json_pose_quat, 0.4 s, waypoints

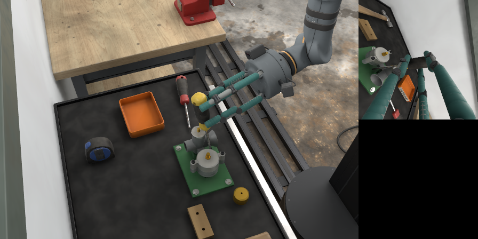R 644 -23 1154, 97 17 -19, 12 36 92, 46. Base. Camera 850 456 1775, -18 -60 -78, -95 32 -2
{"arm": {"position": [0.644, -0.023, 1.154], "rotation": [0.487, 0.389, 0.666, 0.409], "gripper": 0.046}, "base": [0.000, 0.000, 0.000]}

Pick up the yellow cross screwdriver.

{"arm": {"position": [0.641, -0.023, 1.133], "gripper": 0.041}}
